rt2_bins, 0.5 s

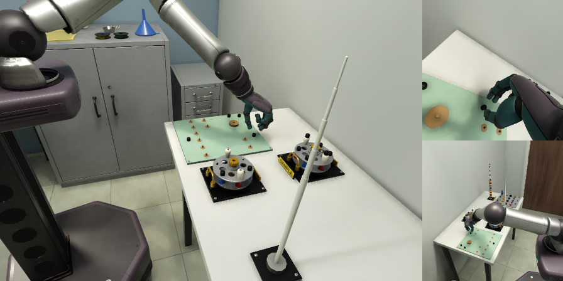R 653 -199 43, 0 0 -100, 92 -40 0, 21, tips 15 29 124, 23 64 125, 6 65 126, -10 40 66, -21 39 60. Base. Camera 151 -760 486, 42 71 -57, 87 -48 4

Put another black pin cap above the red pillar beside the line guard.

0 127 128 106 128 128 128 199 128 128 128 128 128 128 128 128 128 128 128 128 128 128 128 128 128 128
